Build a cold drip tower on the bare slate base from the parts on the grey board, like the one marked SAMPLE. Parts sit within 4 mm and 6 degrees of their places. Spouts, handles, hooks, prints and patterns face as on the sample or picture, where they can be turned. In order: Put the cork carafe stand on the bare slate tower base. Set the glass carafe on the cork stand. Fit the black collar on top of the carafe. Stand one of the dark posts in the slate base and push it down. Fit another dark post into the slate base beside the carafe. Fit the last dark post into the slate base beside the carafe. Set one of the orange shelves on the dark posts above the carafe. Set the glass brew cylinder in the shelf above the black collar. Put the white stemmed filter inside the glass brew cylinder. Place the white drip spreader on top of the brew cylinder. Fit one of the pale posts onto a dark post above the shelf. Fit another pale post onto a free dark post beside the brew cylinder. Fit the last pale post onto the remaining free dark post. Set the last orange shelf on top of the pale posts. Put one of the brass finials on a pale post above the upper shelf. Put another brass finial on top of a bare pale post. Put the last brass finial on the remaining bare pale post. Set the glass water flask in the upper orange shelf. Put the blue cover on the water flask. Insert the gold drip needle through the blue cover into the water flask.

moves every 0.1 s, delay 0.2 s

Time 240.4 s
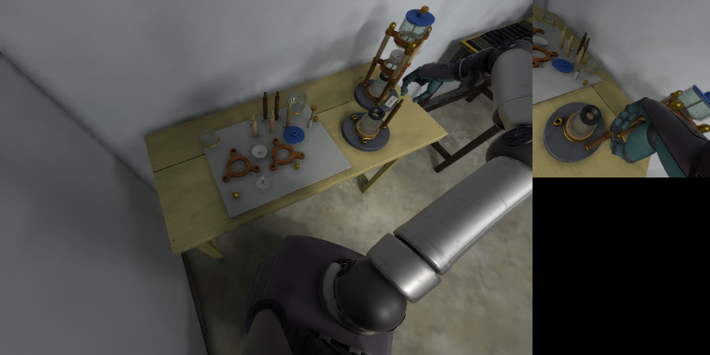C564 R619636396493599507430490571027t515526625i524567625m506568625r490540566l478539559e606578297

R430498508499496499500
R429499508499496499500
R428499508499496500500
R429499507500496500500
R429500507500496499500
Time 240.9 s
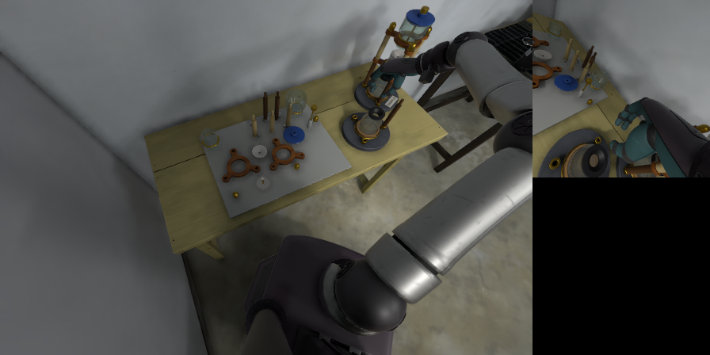C563 R592637402494600506427491567027t515526625i524567625m506568625r490540566l478539559e600569298

R429500507500496499500
R429501507500495499500
R429501507500495500500
R430501507499496500500
R430500508499496499500
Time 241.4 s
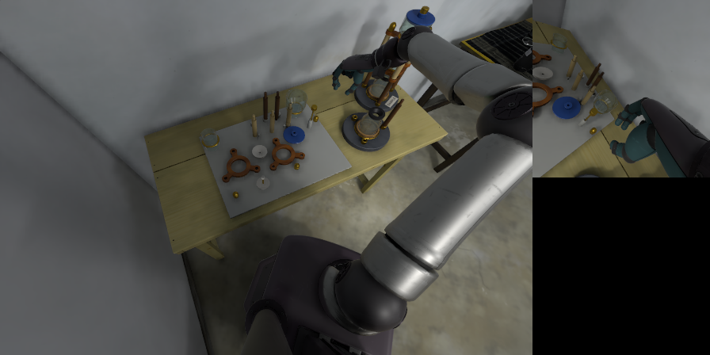C563 R562637405494600505422493562027t515526625i524567625m506568625r490540566l478539559e590563303

R430500507500496499500
R429501507500495499500
R430501507500496500500
R430502507500496500500
R432502507500496499500
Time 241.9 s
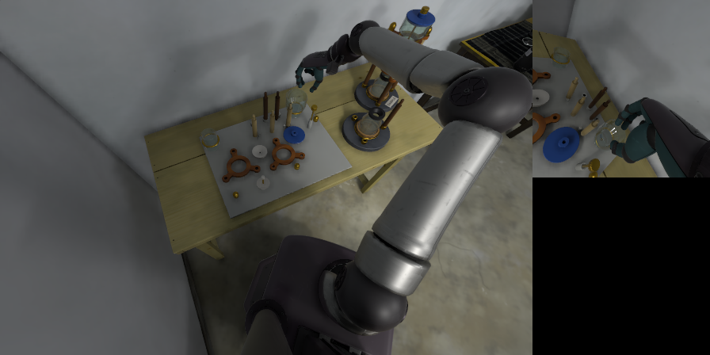C563 R531638409495600503418494557027t515526625i524567625m506568625r490540566l478539559e578562310

R437503506500496499500
R446504505
R460507504500498500500
R473509502
R485509501
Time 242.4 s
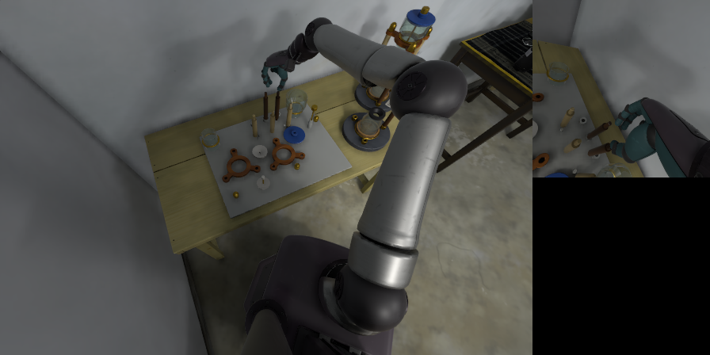C563 R504639412497600502415496553027t515526625i524567625m506568625r490540566l478539559e562565319

R494506500
hold
hold
hold
hold
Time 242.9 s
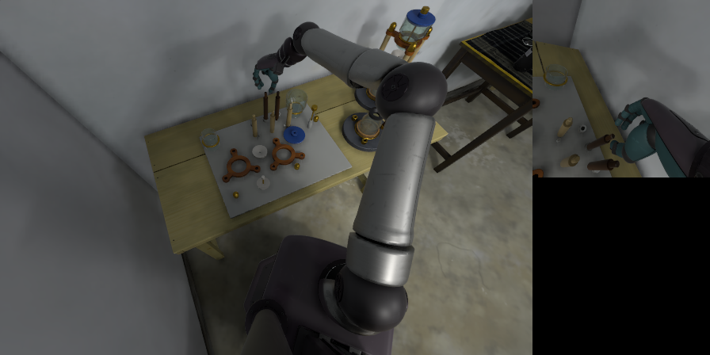C563 R498642413496600502415496552027t515526625i524567625m506568625r490540566l478539559e558568321

R500499498500499500500
R501501498
R501505499
R502511499
R502518499
R502522499
R501524499
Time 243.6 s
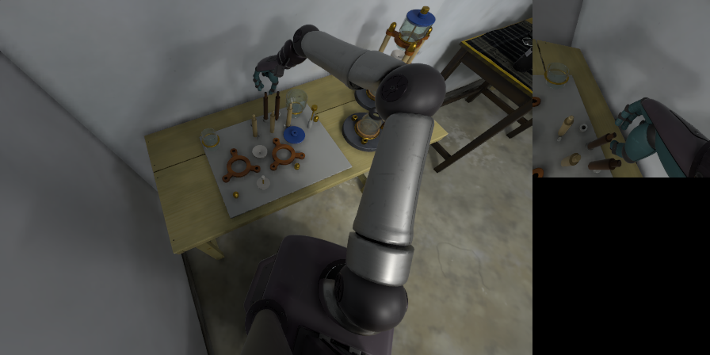C563 R499645413496600502414496551027t515526625i524567625m506568625r490540566l478539559e558569322

R500522499t500506500i500496500m500495500
R500519498
R500512498t500506500i500495500m500495500
Rt500505500i500495500m500495500
Rt500505500i500495500m500495500
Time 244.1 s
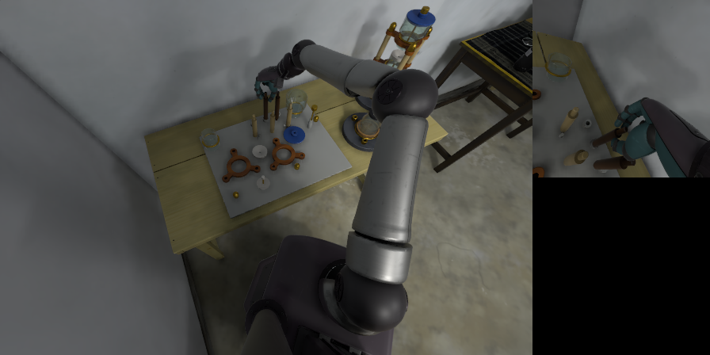C563 R499655413496600502414496551018t515531625i524564625m506563625r490540566l478539559e559573324

R501499499t500503500i500495500m500495500
Rt500504498i500499499m500499499
Rt501511496i499497498m500497498r500500498l501500499
Rt501517494i499494498m500495497r500500497l501500497
Ri498492498m499493497
